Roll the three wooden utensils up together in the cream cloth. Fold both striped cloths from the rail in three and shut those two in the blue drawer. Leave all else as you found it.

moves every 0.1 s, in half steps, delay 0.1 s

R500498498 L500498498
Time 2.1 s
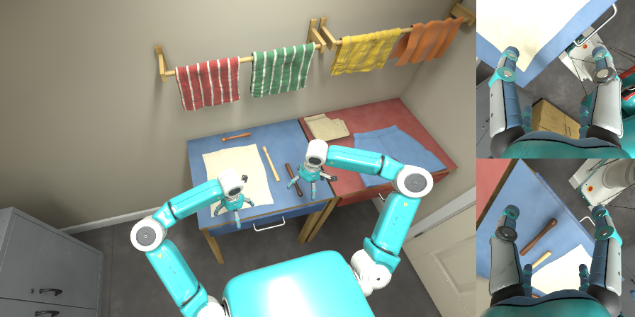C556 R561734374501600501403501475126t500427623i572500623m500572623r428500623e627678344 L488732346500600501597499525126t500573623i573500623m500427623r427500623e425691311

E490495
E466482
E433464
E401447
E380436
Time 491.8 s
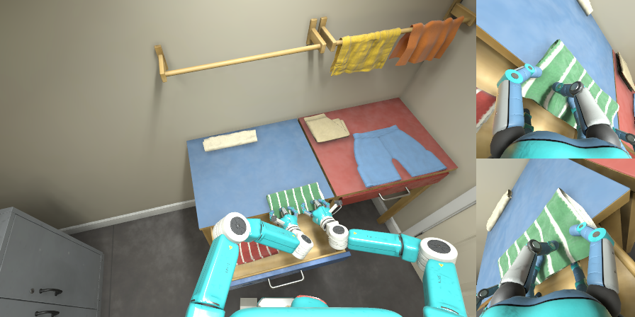C556 R572765364478548585511588453027t500498620i536500623m500539627r463500624e649717296 L537764357479549585489413548067t500502620i536500623m500422622r463500623e487698314

Rm500490498 Lm500510504
Rm500490498 Lm500510504
Rm500490497 Lm500511503
Rm500490497 Lm500511503
Rm500490496 Lm500511502
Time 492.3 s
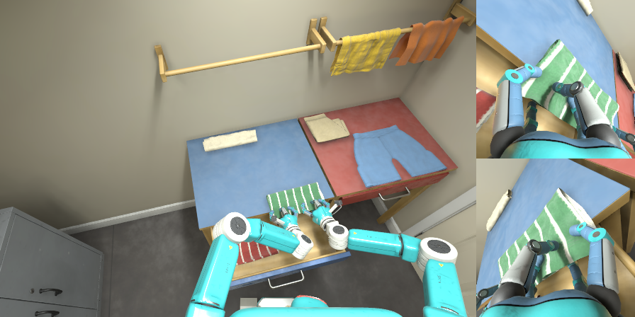C556 R572765364478548585511588453013t500498620i536500623m500524624r463500624e649717296 L537764357479549585489413548049t500502620i536500623m500439629r463500623e487698314

Rt500501500m500491497 Lm500511502
Rm500492497 Lm500511501
Rt500501499m500492497 Lm500511501
Rm500492497 Lm500511500
Rt500499500 Lm500511500
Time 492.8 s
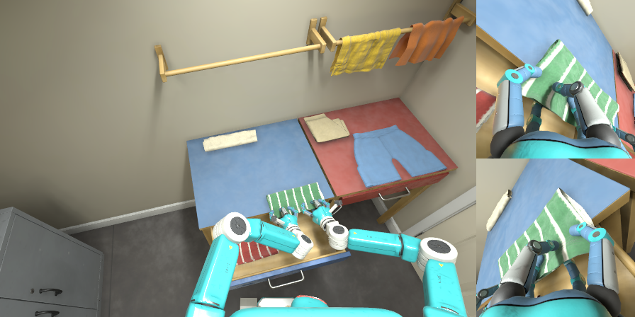C556 R572765364478548585511588453002t500498620i536500623m500514620r463500624e649717296 L537764357479549585489413548030t500502620i536500623m500458632r463500623e487698314

Rm500492496 Lm500511499
Rt500501500m500492496 Lm500511499
Rm500492496 Lm500511499
Lt500499499m500511498
Rm500492496 Lm500511498
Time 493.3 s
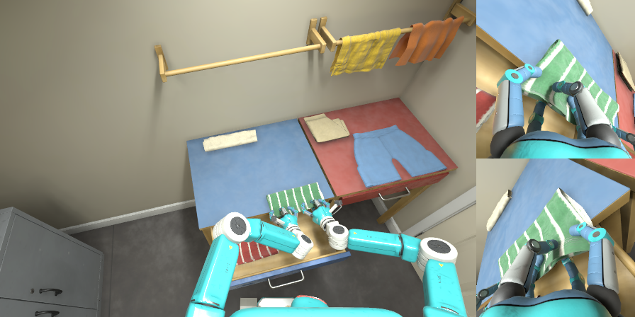C556 R572765364478548585511588453001t500496621i536500623m500511620r463500624e649717296 L537764357479549585489413548015t500502620i536500623m500474632r463500623e487698314

Lt500498498
Lt500498498m500507498
Lt500499499
Lt500500499
Lm500503498
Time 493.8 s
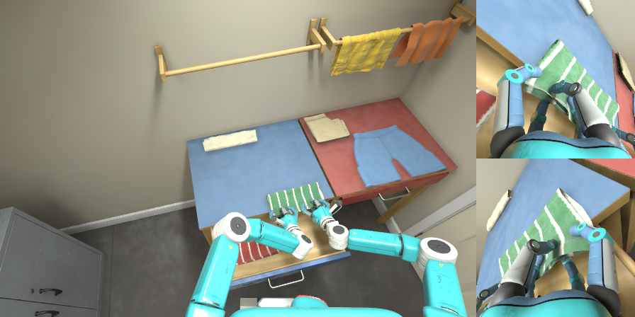C556 R572765364478548585511588453001t500496622i536500623m500510620r463500624e649717296 L537764357479549585489413548001t500500618i536500623m500486629r463500623e487698314

Lm500503498
Lt500499498m500504498
Lm500505497
R501502496 Lt500498498m500506497
R501500494 L499498496t500498498
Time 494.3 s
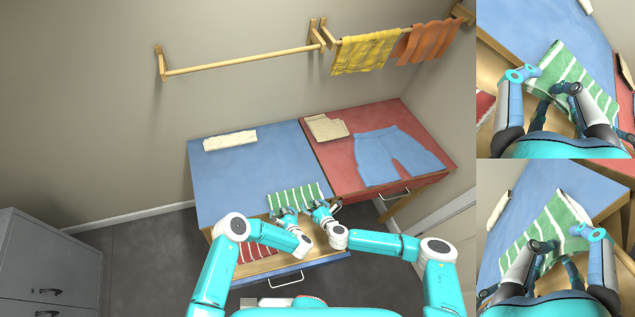C556 R572765364478548585511588453001t500496622i536500623m500510620r463500624e649717296 L537764357479549585489413548000t500500617i536500623m500488627r463500623e487698314

R500498492 L500496492t500497498m500506497
R502496489 L502494489
R503494487 L501492487t500498498m500507497
R503494487 L502492483
R503494485m500492496 L502494483t500498499
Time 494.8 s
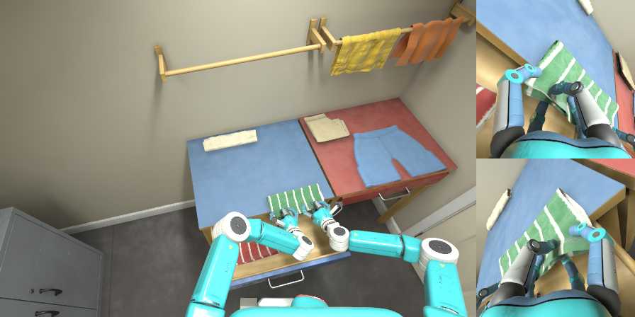C556 R572764362478548585510587453001t500496622i536500623m500510620r463500624e650717296 L537763355479549585489413548000t500499616i536500623m500489627r463500623e488698314

R503498485 L502498483m500507497e508496498
R502500483 L502502483t500498499
R502502483m500492495 L502502483t500499500
R502504483m500491495 L502504483
R501504485 L501504485
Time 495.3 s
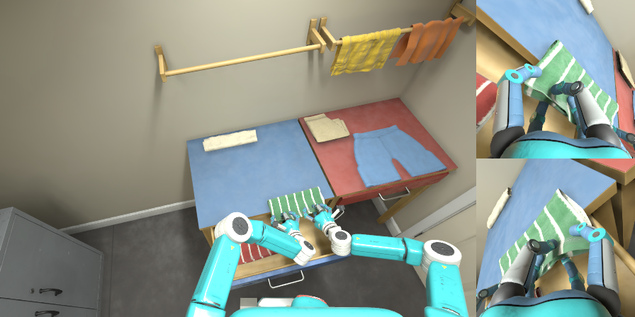C556 R573765358478548585510587453001t500495622i536500623m500510620r463500624e651718294 L538763351479549585489413548000t500499616i536500623m500489627r463500623e489698314

R501506487 L501506487t500498498
R502506489 L502504489
L501502494
R501498496 Lt500498498
L500498498
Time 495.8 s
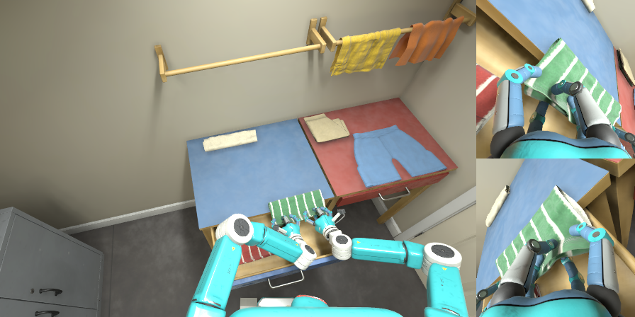C556 R573766355478548585510587453001t500495622i536500623m500509620r463500624e652719293 L538765348479549585489413548000t500500616i536500623m500489627r463500623e490699313

hold
Lt500497498
R500498498 L502498498
R501502496 L501502496
R502504491498500498500 L500504492498500500500
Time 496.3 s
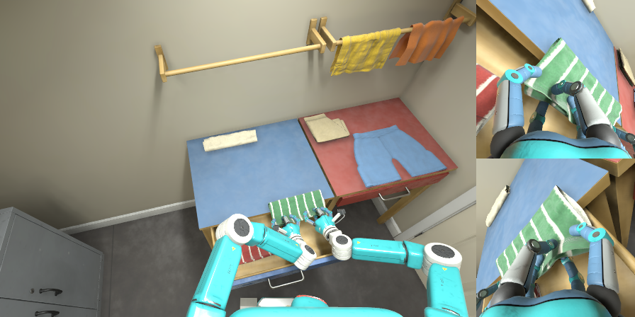C556 R573766355478548585510588453001t500495622i536500623m500509620r463500624e652719293 L538765348479549585489413548000t500500616i536500623m500489626r463500623e490699313

R502506489496500499500 L501506487496500501500
R503508487496500499500 L503508487496500499500
R505512485496500499500 L503512485496500499500
R505514485495500497500 L503512485496500499500t500498499
R503514485493500497500 L503512485496500499500
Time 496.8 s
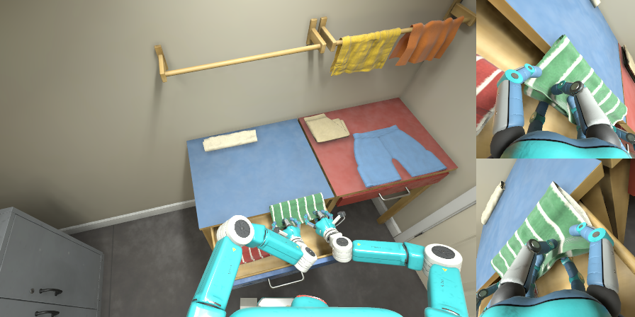C556 R574769352479551583511586450001t500495622i536500623m500509620r463500624e652720292 L539768345479552583489414551000t500500616i536500623m500489626r463500623e490701312

R503514485494500499500 L503514485493500497500
R505514485494500499500 L504514483491500498500t500499500
R504514483491500498500 L504512483491500498500
R503512485491500498500 L503512485491500498500
R503512485491500498500 L503514485491500498500t500498498
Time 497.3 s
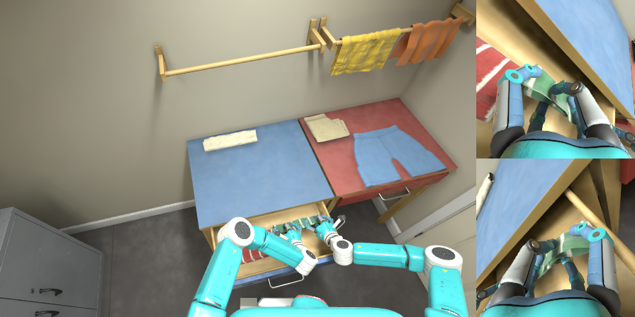C556 R575774348480557580512582444001t500495622i536500623m500509620r463500624e653721291 L540772341480557579488418556000t500500616i536500623m500489627r463500623e490704312

R503514485491500498500 L503514485491500498500
R503514487491500498500 L503514487491500498500
R503514487491500496500 L503514487491500498500t500498498
R504514489489500496500 L503516487489500496500
R504516489487500497500i501500500 L504516489487500497500t500497498
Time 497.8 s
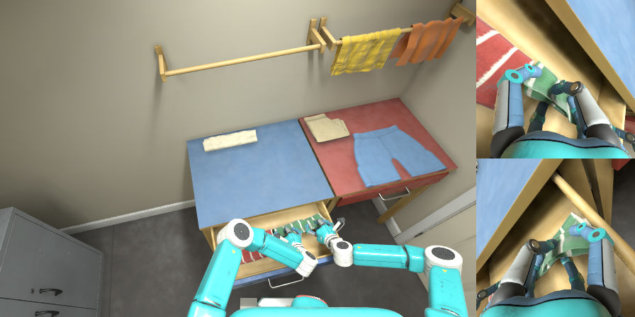C556 R576778345481564575514577438001t500495622i536500623m500509620r463500624e653721291 L541777338481564574486423562000t500500616i536500623m500489627r463500623e490706311

R504518489485500497500i503500500 L502514491487500497500
R506520490485502497500i505500500 L502514491487500497500
R507516494489502498500i507500500 L501512494489500496500
R507510496492500500500i508500500 L501508496491500498500
R508508498i509500500 L501504496
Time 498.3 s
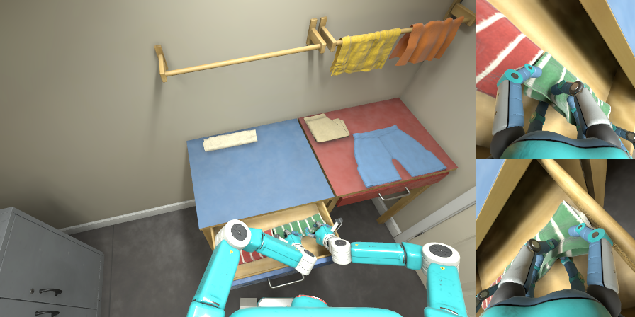C556 R575783342484573567517569429001t500495622i535500623m500509620r463500624e651719293 L541782336483573567484431571000t500500616i536500623m500489627r463500623e488708311

hold
Ri505500500 Lt500498499
hold
L502498500
R506502501498502500500 L500498498498500498500
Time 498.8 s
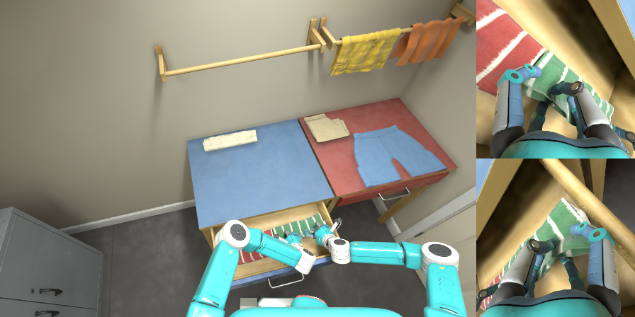C556 R575784342484574565518567428001t500495622i538500623m500509620r463500624e651719293 L541783335483574565483433572000t500499616i536500623m500489627r463500623e488709311

R504502499494502501500 L497500497496500499500t500499500
R501504496492500500500 L495502495491500498500
R499504494487500499500 L495502495487500497500
R497504495483500498500 L495504495483500496500t500498498
R497502497479500496500i503500500 L497504495478500495500
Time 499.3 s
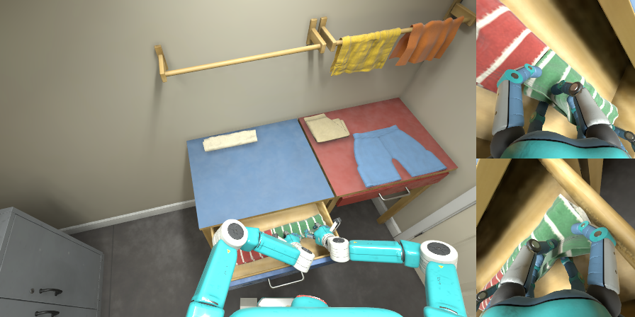C556 R575785341485578560518562424001t500495622i540500623m500509620r463500624e650718295 L540784334485578560482438576000t500499616i536500623m500489627r463500623e485708311

R499504496474500495500 L501506494476500493500
R499504496474500493500 L501506496474500493500t500498498
R499504496474500493500 L499506496472500494500
R499504496472500494500i501500500 L500504498472500492500t500498498
R499502496472500494500 L500504498474500491500
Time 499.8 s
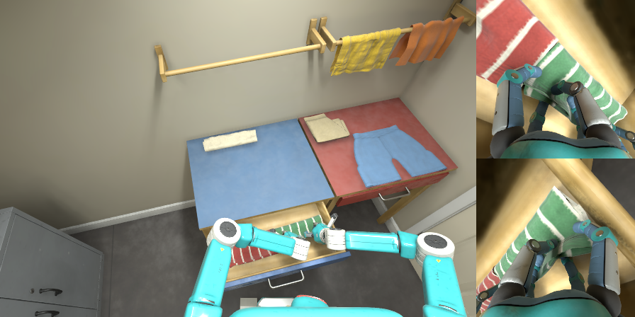C556 R575787340490591541521542412001t500495622i543500623m500509620r463500624e646713300 L540786333490591541479458588000t500499615i536500623m500489627r463500623e480708312

R500502498474500493500 L500502498474500493500
R500502498474500493500 L500502498474500493500
R500502500474500493500 L502504498474500493500
R498502498474500495500 L500504498474500493500
R498500498476500495500 L500502500476500495500
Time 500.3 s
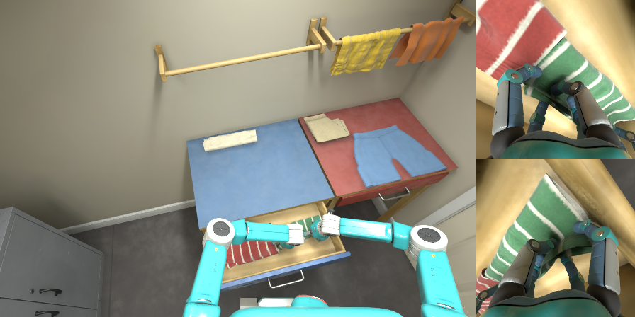C556 R575789339496598517523517404001t500495622i543500623m500509620r463500624e640710304 L541788332496598517477483596000t500499615i536500623m500489627r463500623e476710312

R500500498481500496500 L500500500480500494500t500498499
R500498500485500497500 L500498498485500495500
R500498500491500498500 L498498498491500498500t500499500
L500498500
hold
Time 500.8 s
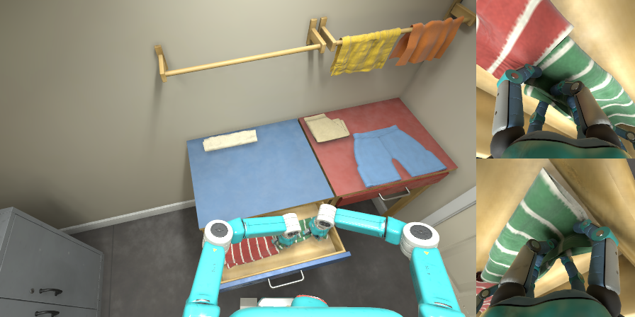C556 R575790339499600501523501403001t500495622i543500623m500509620r463500624e635710306 L540789332500600500477500597000t500499615i536500623m500489627r463500623e475712312

R500498498500500500500 L502498498500500500500t500500501
L500498498t500499500
Lt500507502m500496500
hold
Lt500507502m500490503
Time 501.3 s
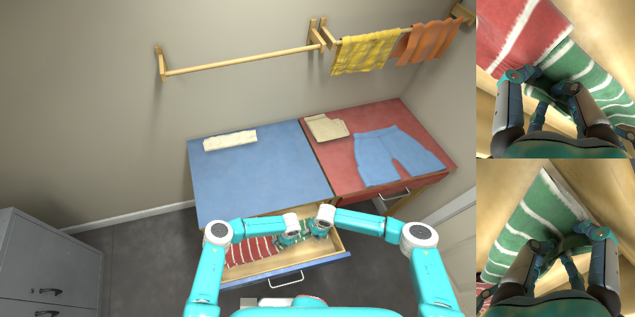C556 R575790339500600500523500403001t500495622i543500623m500509620r463500624e635710306 L541789332500600500477500597000t500500616i536500623m500488627r463500623e475712312

Lt500503500m500490503
Lt500500499m500489503
Lm500489502
Lt500503504m500489502
Lt500505506m500489501
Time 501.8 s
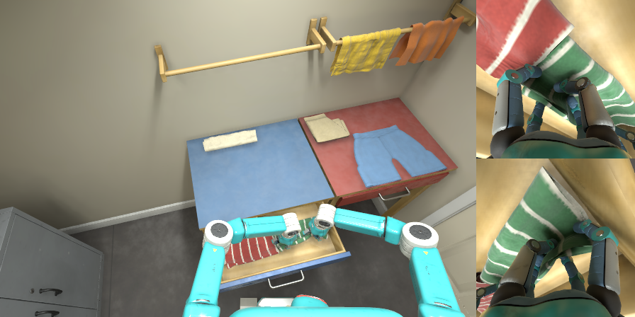C556 R575790339500600500523500403001t500495622i543500623m500509620r463500624e635710306 L541789332500600500477500597017t500506617i536500623m500475630r463500623e475712312

Lm500489501
Lt500503503m500489501
Lm500490500
Lm500493499
Lm500495499
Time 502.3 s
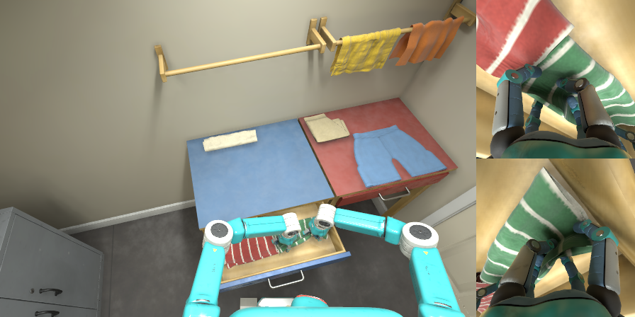C556 R575790339500600500523500403001t500495622i543500623m500509620r463500624e635710306 L541789332500600500477500597039t500511623i536500623m500459632r463500623e475712312

Lm500494499
Lm500492499
Rt500494501m500506501 Lm500492499
Lm500492499
Rm500509504 Lm500493499
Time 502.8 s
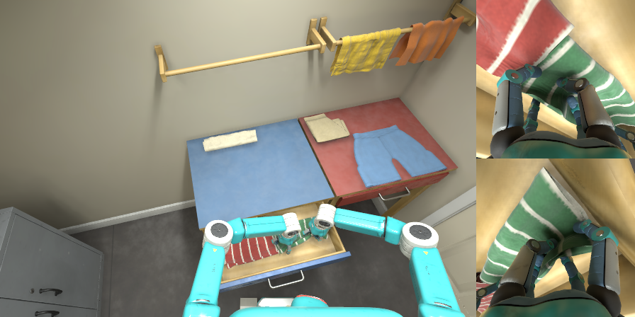C556 R575790339500600500523500403002t500494622i543500623m500509620r463500624e635710306 L541789332500600500477500597048t500511623i536500623m500450630r463500623e475712312

Rm500509504 Lm500494498
Rt500499500m500510503 Lm500495498
Rm500510503 Lm500495498
Rm500510503 Lm500492498
Rm500510502 Lm500491498
